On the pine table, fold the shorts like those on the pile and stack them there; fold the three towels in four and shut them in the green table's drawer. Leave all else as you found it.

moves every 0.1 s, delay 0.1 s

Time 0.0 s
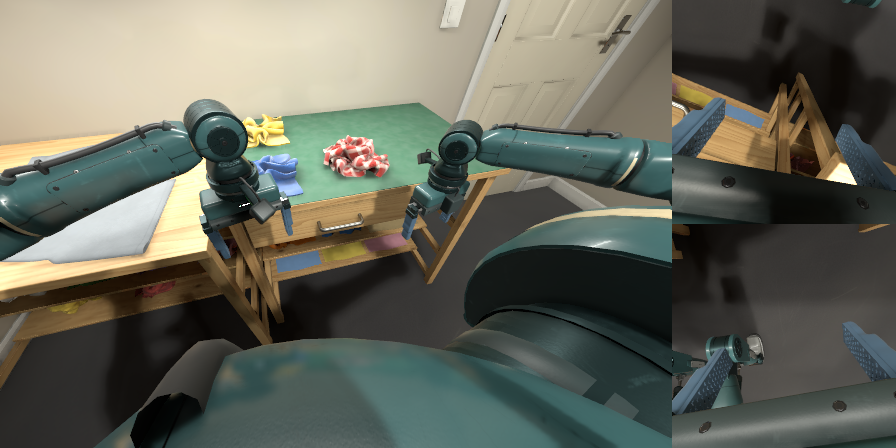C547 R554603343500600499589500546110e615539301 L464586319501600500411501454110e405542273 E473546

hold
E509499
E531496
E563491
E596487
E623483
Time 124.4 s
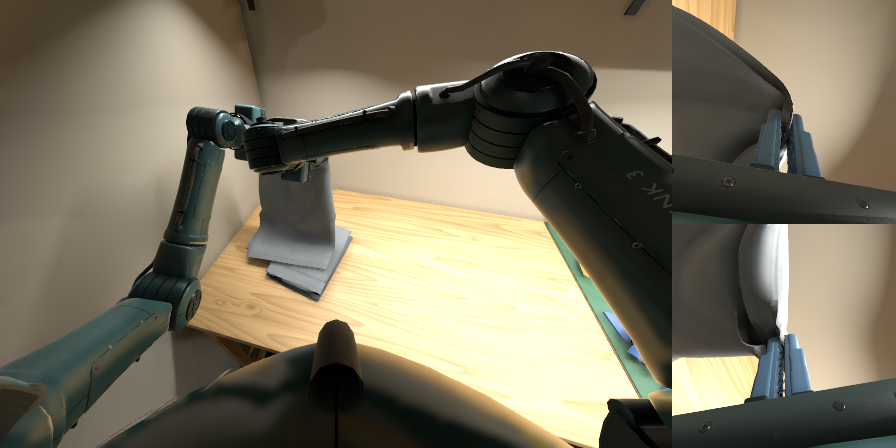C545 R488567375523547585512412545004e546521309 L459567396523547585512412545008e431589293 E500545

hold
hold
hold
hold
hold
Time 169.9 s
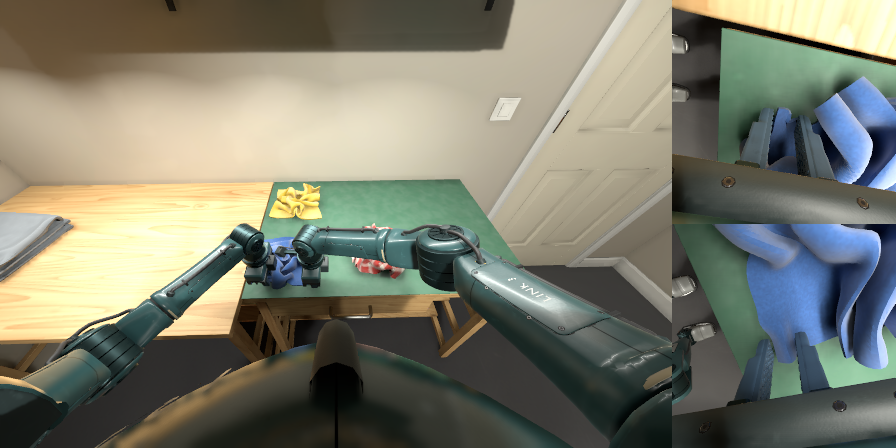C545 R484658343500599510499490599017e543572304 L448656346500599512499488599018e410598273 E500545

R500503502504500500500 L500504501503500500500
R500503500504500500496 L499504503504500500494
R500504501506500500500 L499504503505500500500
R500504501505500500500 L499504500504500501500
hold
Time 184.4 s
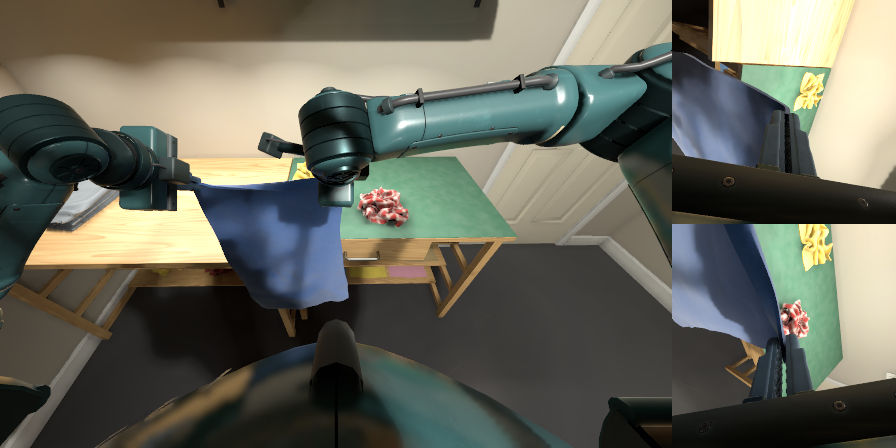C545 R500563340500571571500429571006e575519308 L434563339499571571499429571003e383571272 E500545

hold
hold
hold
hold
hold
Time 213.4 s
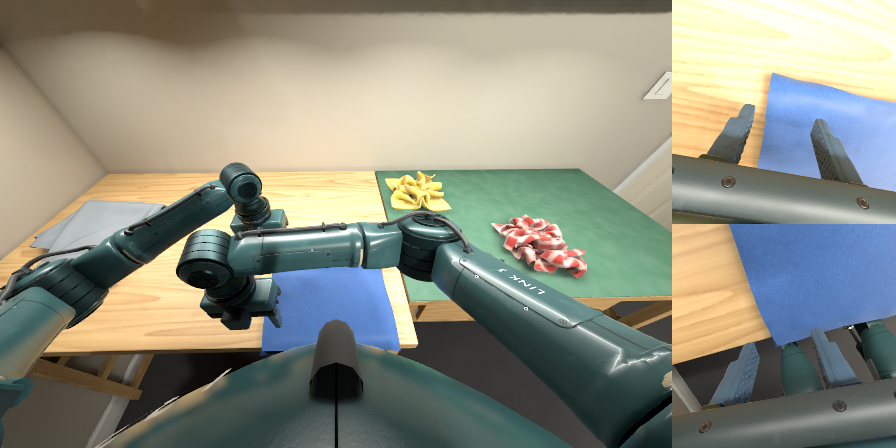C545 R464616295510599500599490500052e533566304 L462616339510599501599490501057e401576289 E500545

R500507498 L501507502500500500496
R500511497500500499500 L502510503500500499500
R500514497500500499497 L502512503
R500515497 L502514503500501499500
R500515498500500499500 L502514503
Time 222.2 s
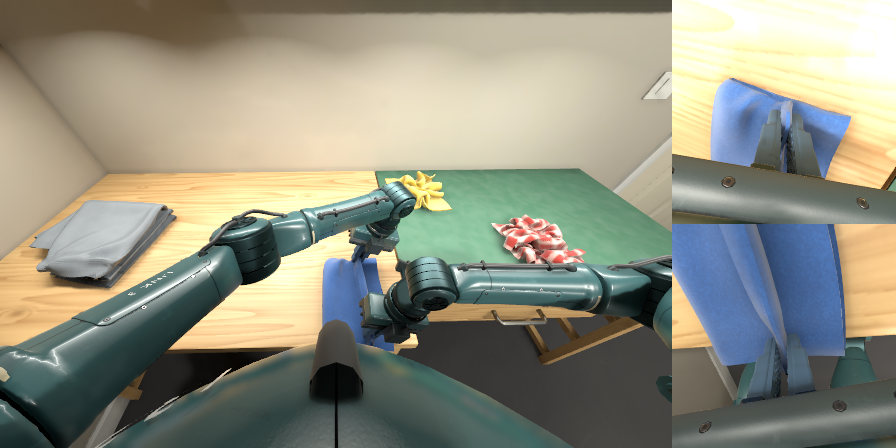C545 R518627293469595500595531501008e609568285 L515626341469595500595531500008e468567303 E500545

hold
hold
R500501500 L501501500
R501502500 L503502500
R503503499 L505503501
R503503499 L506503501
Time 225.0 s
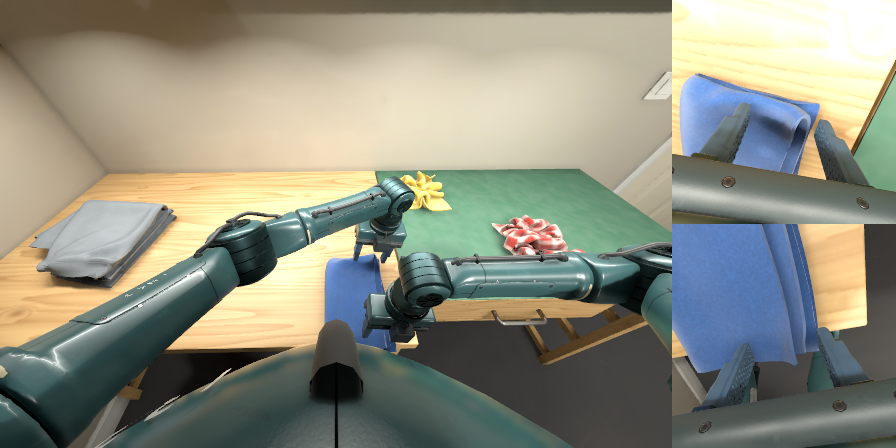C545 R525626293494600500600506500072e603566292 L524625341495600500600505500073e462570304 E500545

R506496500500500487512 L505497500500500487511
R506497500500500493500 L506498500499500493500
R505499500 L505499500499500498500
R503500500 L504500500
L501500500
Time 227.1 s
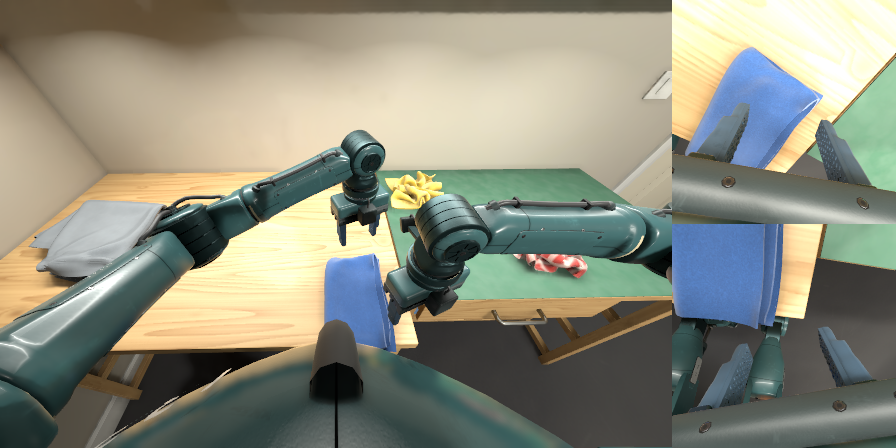C545 R537601295504600501590496544066e610550291 L511601339504600502590496543066e440564308 E500545

R524494505499485501500 L467495493499485501500e464484501
R525495505499486500496 L466495493499486501497e466489498
R525496505500486500500 L465496493499487501500e467493495
R526496505500487501500 L464497493499487501497e465491493
R527497505500488501500 L465497492499487501500e468491492
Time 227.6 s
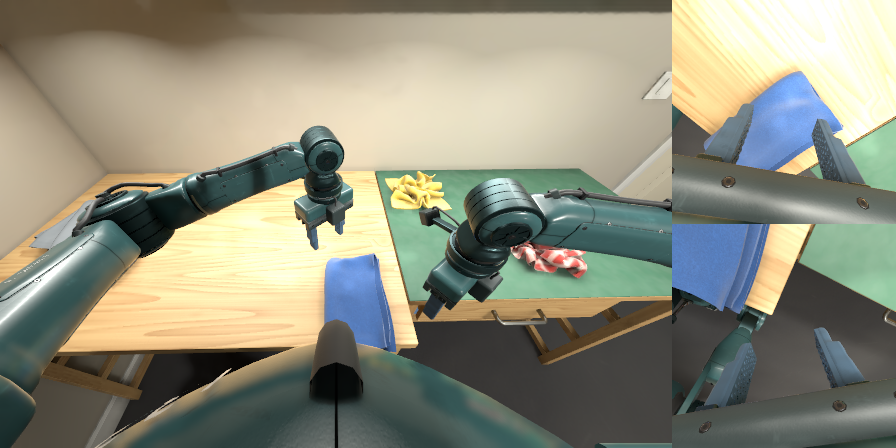C545 R550598298502600501574498567059e623546276 L492598335502600502575497566056e420557307 E500545

R526498505500488500495 L465498492499488501497e469496489
R526499505499488500500 L465498493499489501500
R527499505499489500497 L464499493499489501500
R527499505500490500500 L464499492499490501500
R525499505500490500500 L466499493499491501497
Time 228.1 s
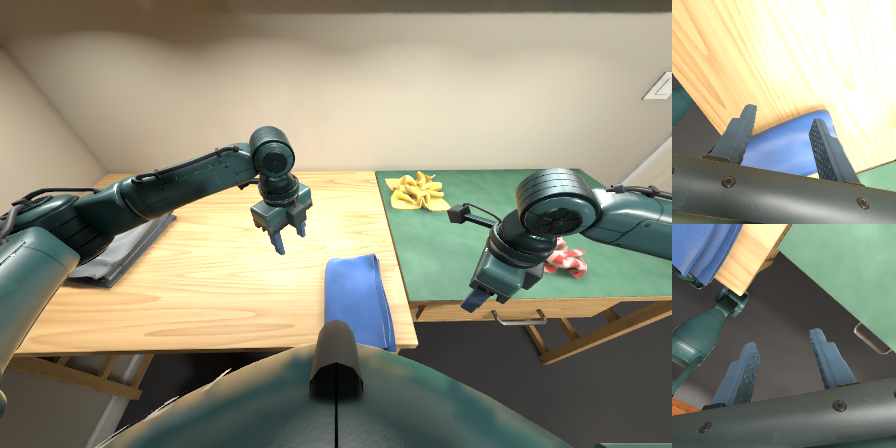C545 R565597300501600500558499582051e630544261 L472597331500600501558499582053e403557299 E500545

R519499504500492500500 L475500495499493500500
R512500502500496500500 L485500497500495500500
R506500501500498500500 L493500498
hold
hold
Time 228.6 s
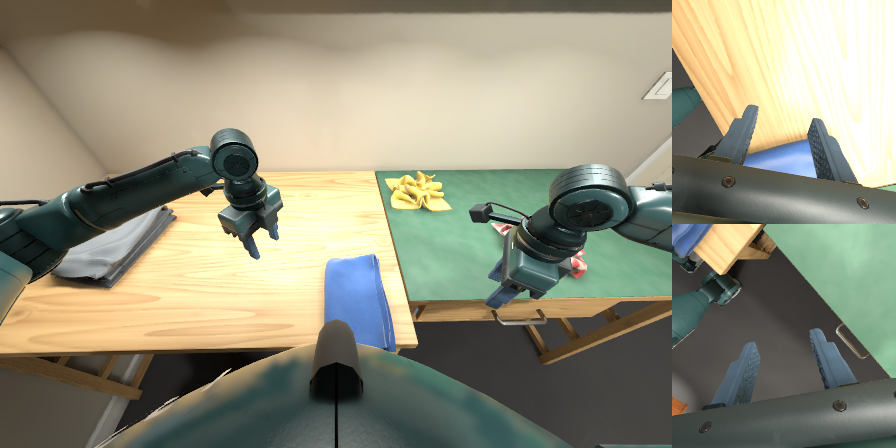C545 R572597302500600500549500587051e632543256 L462597329500600501549499587050e396556295 E500545

hold
R500498500 L500498500
R500493500e500491501 L500492500e501491501
R500485500e500482501 L500484500e501483501
R500478500e500480501 L500478500e501479501
R500477500e500481501 L500477500e501479501
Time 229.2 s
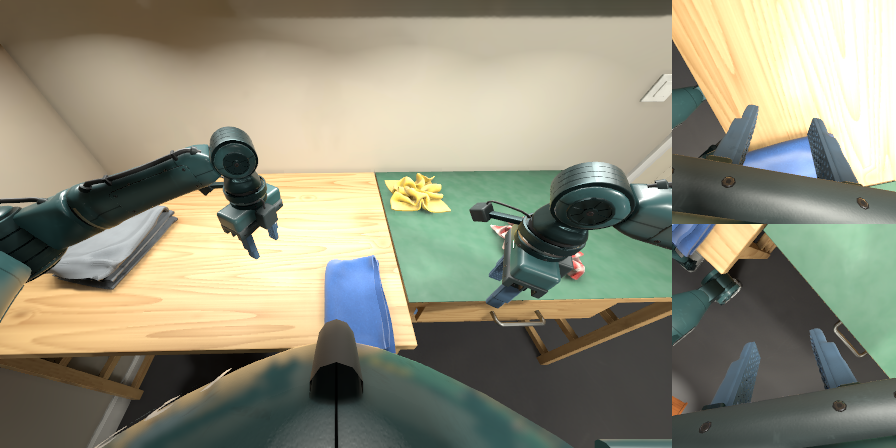C545 R572596302500600500549500587051e632541256 L462596329500600500550500587050e396554295 E500545

R500480500e500481501 L500479501e501480501
R500482500e500482501 L500482501e501482500
R500481500e500481500 L500482500e501481500
R500479500e500479500 L500480500e500479500
R500479500e500479500 L500479500e500479500
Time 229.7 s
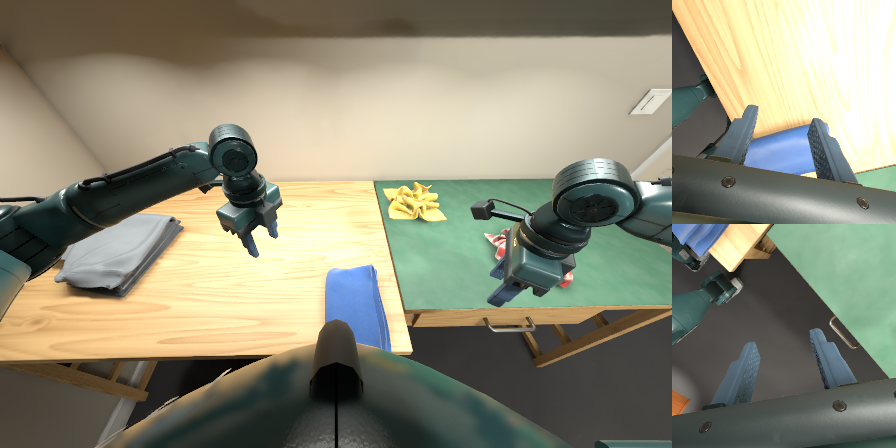C545 R572595302500600500549500587051e632541256 L462595329500600500550500587050e397554295 E500545

R500482500e500480500 L500481500e500480500
R500487500e500482500 L500487500e500483499
Re500490500
hold
L500500500
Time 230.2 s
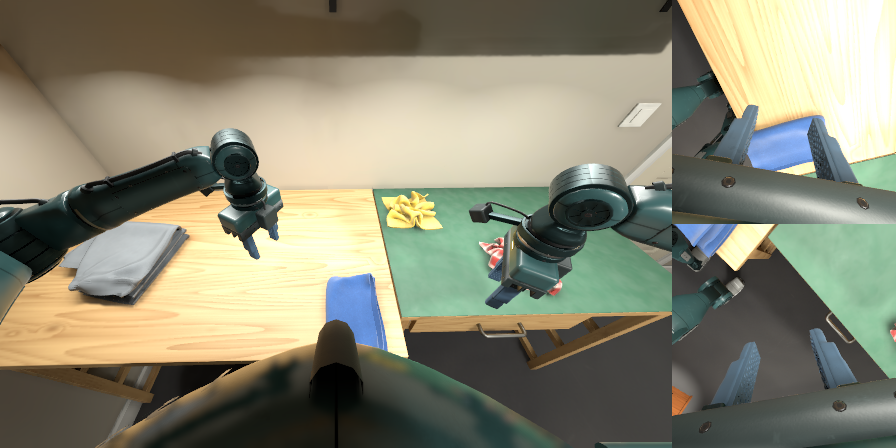C545 R572597302500600500549500587051e632542256 L462597329500600501550500587050e396557295 E500545

hold
hold
B499499500
B496495500
B491488500
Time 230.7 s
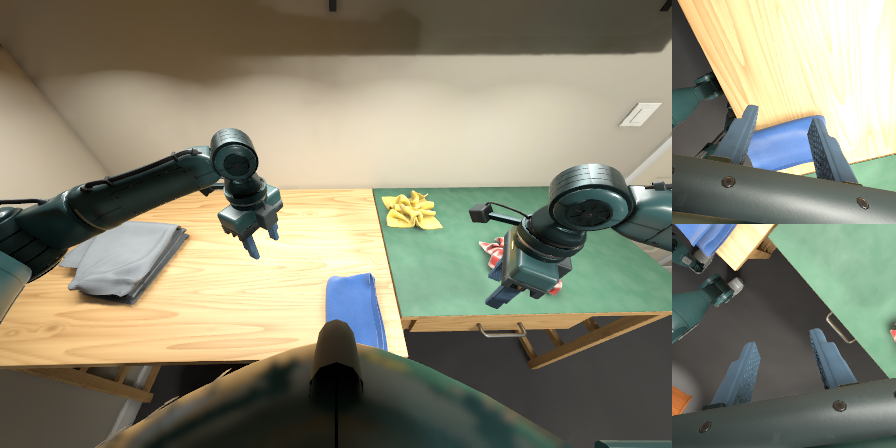C546 R573597302500600500549500587051e633542256 L462597329500600500550500587050e397556294 E500545

B486480500
B482474500
B480472500
B480472500
B482475500
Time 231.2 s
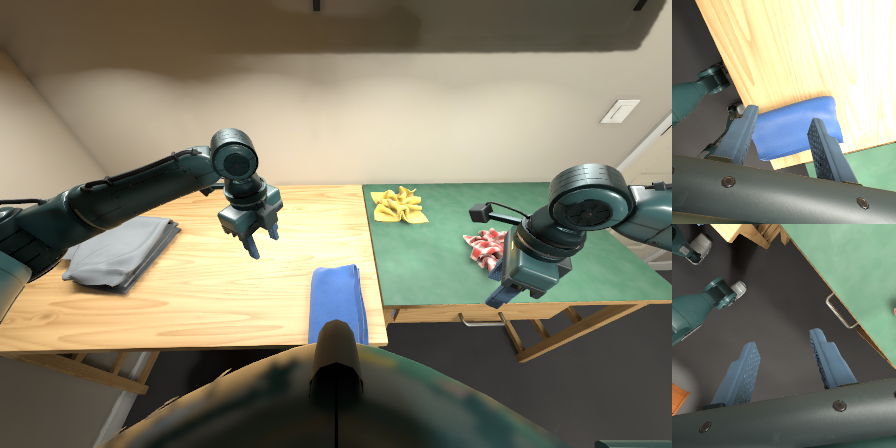C545 R572597302500600500549500587051e632542256 L462597329500600500550500587050e396556295 E500545

B486480500
B491488500
hold
B501498500
B501494500
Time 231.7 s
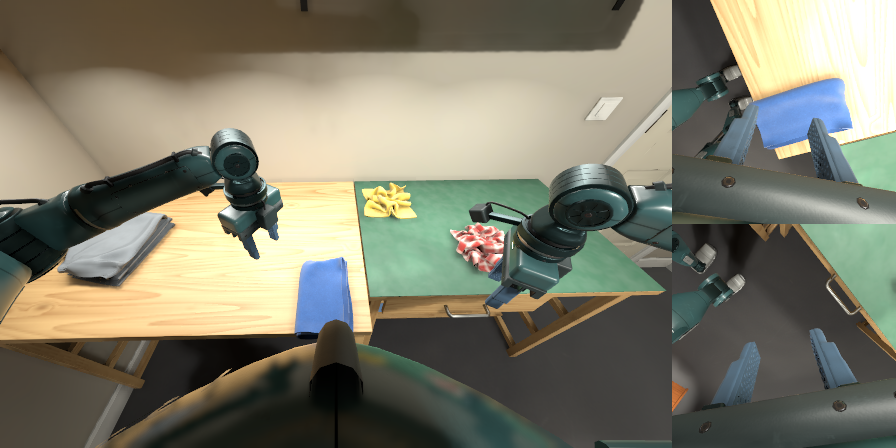C545 R573597302500600500549500587051e633542256 L462597329500600501550499587050e397556295 E500545

R501500500 L501500500 B500489500
B500485500
B500481500
B500478500
B500475500
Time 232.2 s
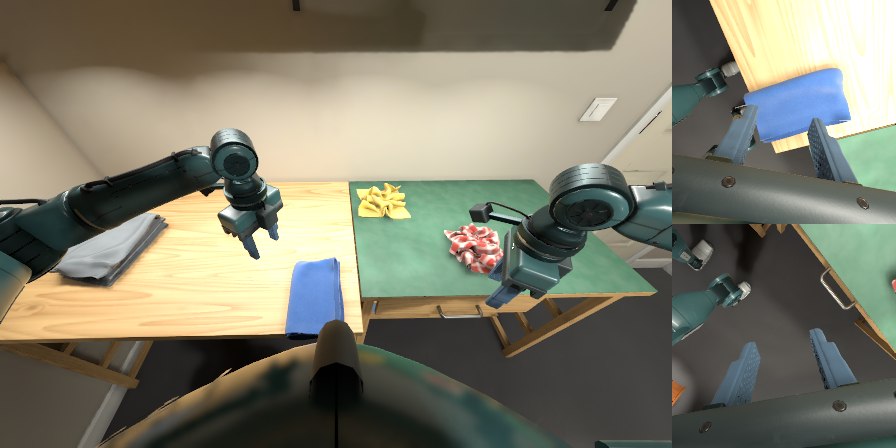C545 R573597302500600500549500587051e632542256 L462597329500600500550500587050e397556295 E500545

B500472500
B500469500
B500467500
B500465500
B500464501
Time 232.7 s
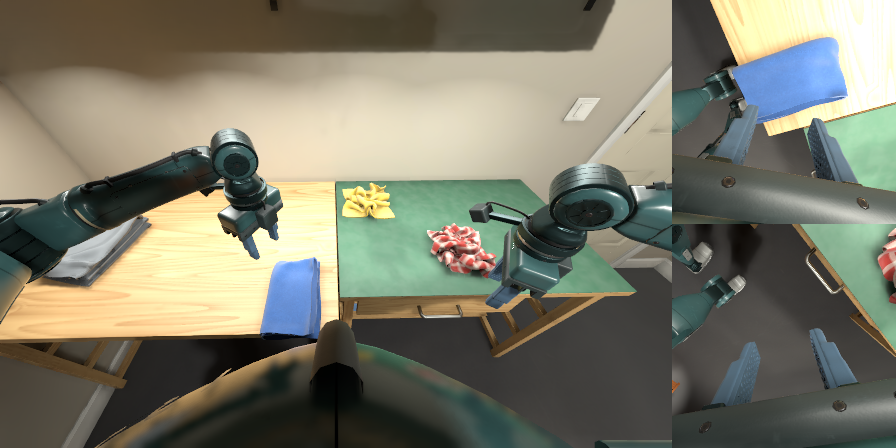C545 R572597302500600500549500587051e632542256 L462597329500600500550500587050e396556295 E500545

B500463501
B500463500
B500464500
B500464500
B500465500
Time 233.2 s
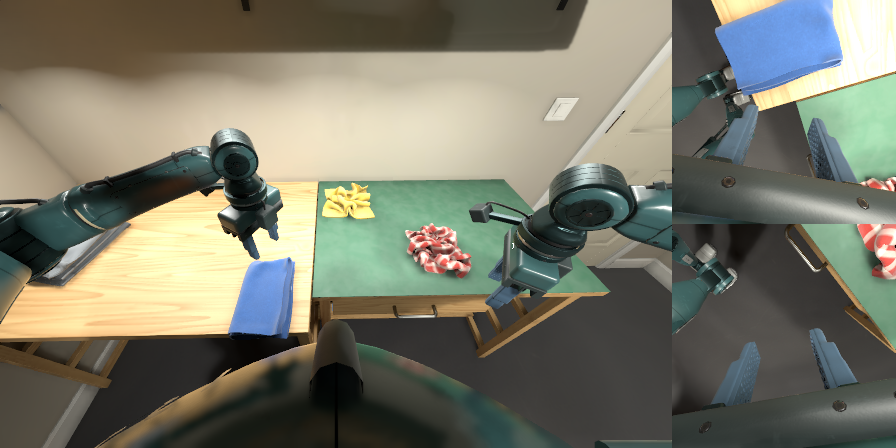C545 R572597302500600500549500587051e632542256 L462597329500600500550500587050e396556295 E500545

B500466500
B500468501
B500470501
B500473500
B500476500
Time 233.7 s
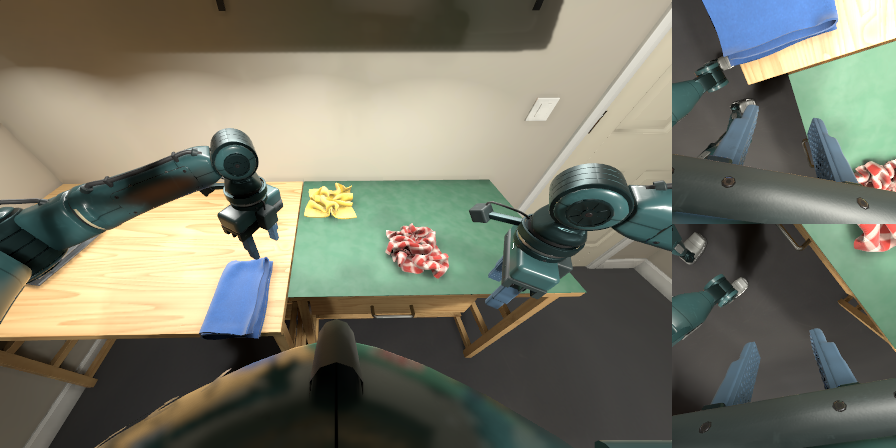C545 R572597302500600500549500587051e632542256 L462597329500600500550500587050e396556295 E500545

B500479500
B500482500
B500486500
B500490500
B500495500
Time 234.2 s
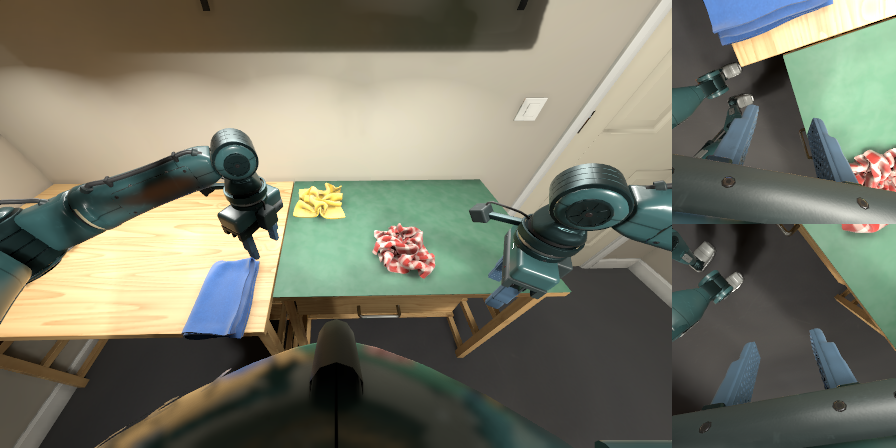C545 R572597302500600500549500587051e632542256 L462597329500600500550500587050e396556295 E500545

B500498500
B501497500
B502492500
B503487500
B505482500
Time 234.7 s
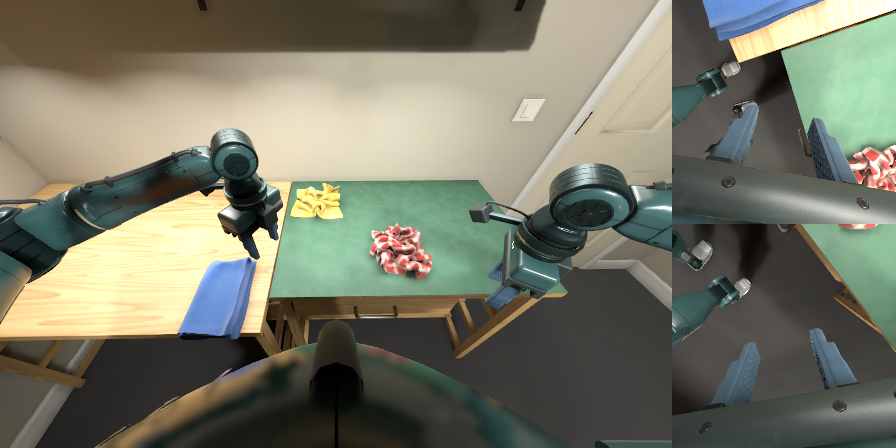C545 R572597302500600500549500587051e632542256 L462597329500600500550500587050e397556295 E500545

B506478500
B507474500
B508471500
B509469500
B510467500
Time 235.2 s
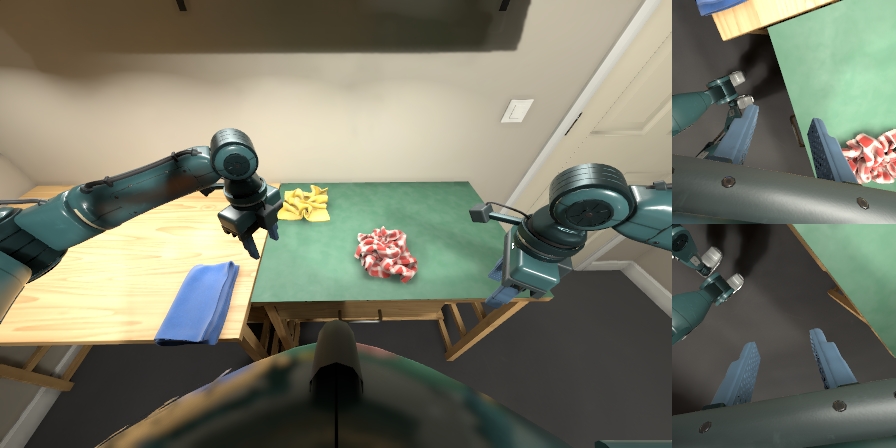C545 R572597302500600500549500587051e632542256 L462597329500600500550500587050e396556295 E500545

B510465500
B510464500
B510464500
B510464500
B510466500
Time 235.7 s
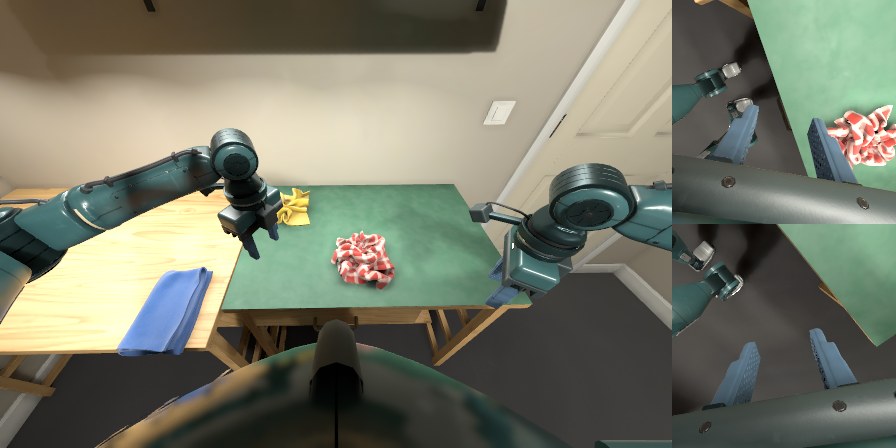C545 R572597302500600500549500587051e632542256 L462597329500600500550500587050e396556295 E500545

B509468500
B508471500
B507474500
B506477500
B505481500
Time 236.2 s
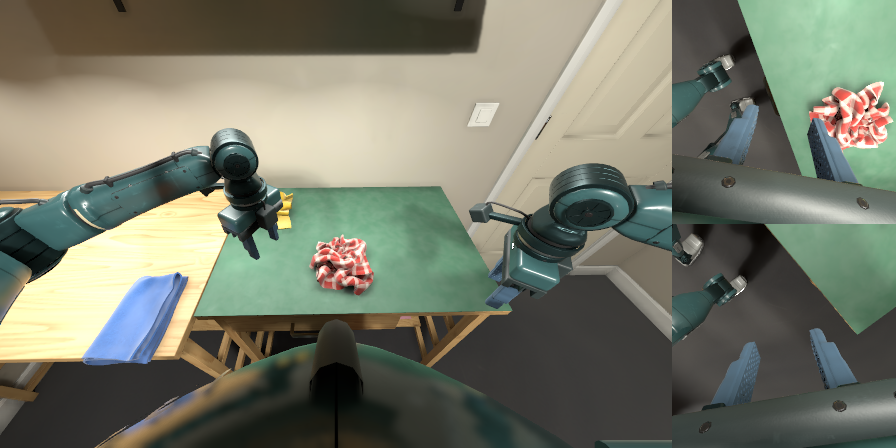C545 R572597302500600500549500587051e632542256 L462597329500600500550500587050e396556295 E500545

B504486500
B503490500
hold
hold
hold
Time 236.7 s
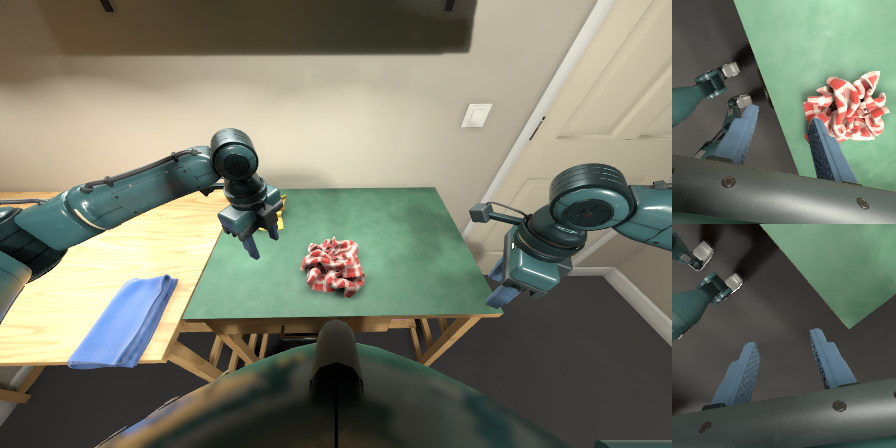C545 R572597302500600500549500587051e632542256 L462597329500600500550500587050e396556295 E500545

hold
hold
R500501501500500500503 L501501500500499500503
R495504502 L500504500500496499500
R489507505501501501505 L501507500500493499508
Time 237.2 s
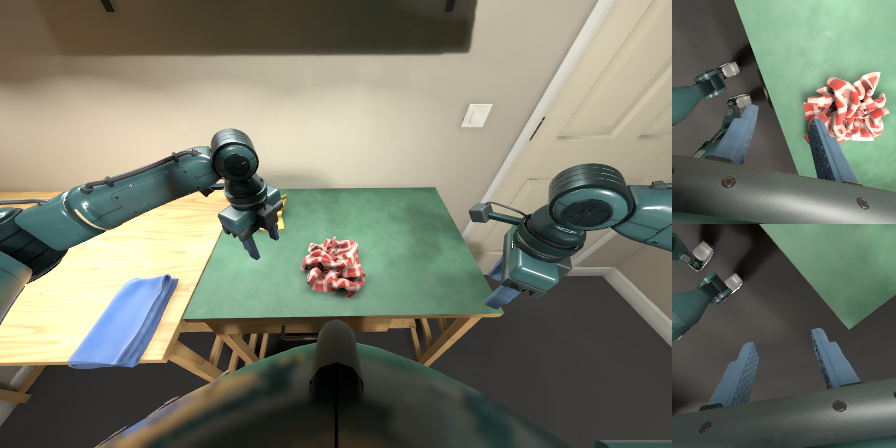C545 R572598302500600500549500587054e632543258 L462598329501600500547499588053e396557294 E500545

R483511509501501502500 L502511500500489498500
R479515510501501503505 L503515500500485497505
R478517511502501503500 L502517500500484497500
R478517512502502503506 L502517500501484497506
R477516512502502503500 L503516500501484497500
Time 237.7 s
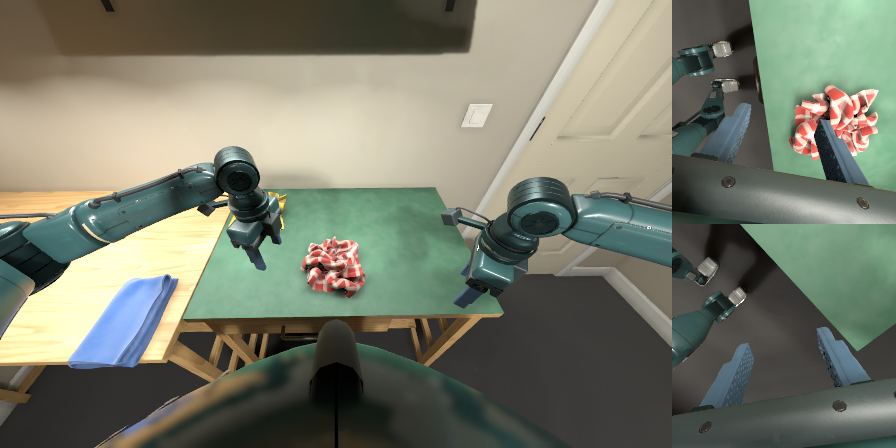C545 R561606308495600503552500586070e627547268 L464606329505600502522497598070e395561292 E500545

R477516511502501503506 L503516500500484496506
R477516511502501503500 L503516500500484496500
R478516511502502503505 L503516500500484497505
R478516511 L503516500500484497500
R478516512502501502506 L502516500500484497506
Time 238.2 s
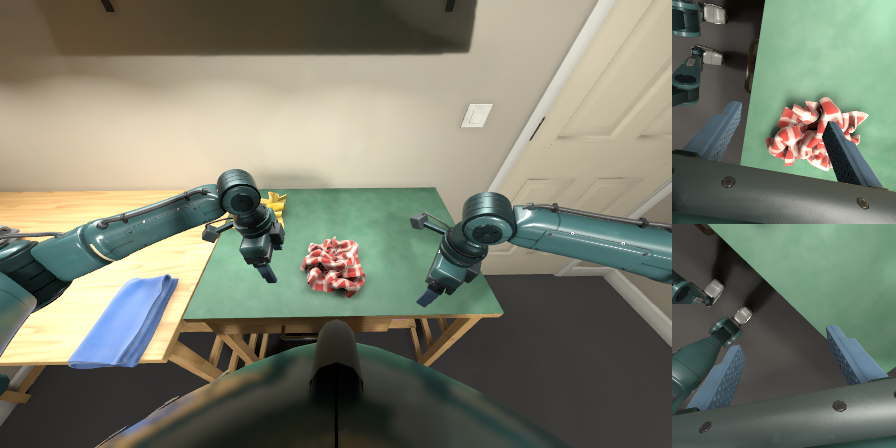C545 R548615314491599506554500584081e620554278 L465615329511599504490497599081e394567289 E500545

R477515512502501503500 L502516501501484497500
R477516511502501503506e486508515 L502516501501484497505
R478516511502502503500 L503516500500484497500
R478515512502502503505 L502516500500484497506
R477516512502501503500 L502516500500484497500
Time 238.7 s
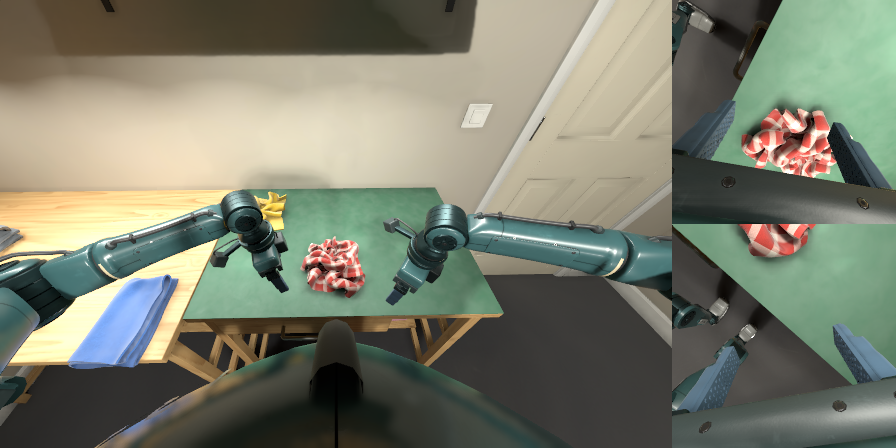C545 R535624321486599510556500583098e612560287 L467624330515599508460498592098e394573285 E500545

R478516511502501503500 L502516500500484497500
R484511508501501502500 L502512500501488497500
R490507505 L501507500501493498500
R495503502
R499501500501500501503 L500501500500499500503
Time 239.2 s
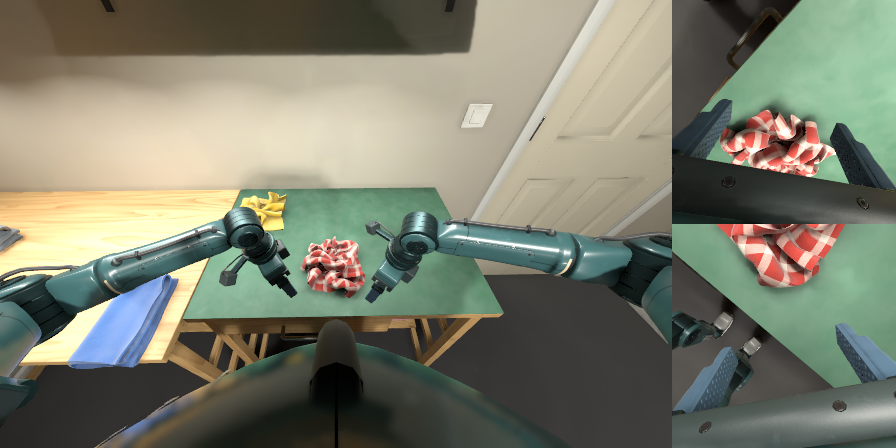C545 R527629325483598511557500582098e606564291 L467629330517598512443500582098e394576283 E500545

hold
hold
hold
hold
R499502504499498499494 L503501502499498501494
R497505508499495497482 L505503504498494502483
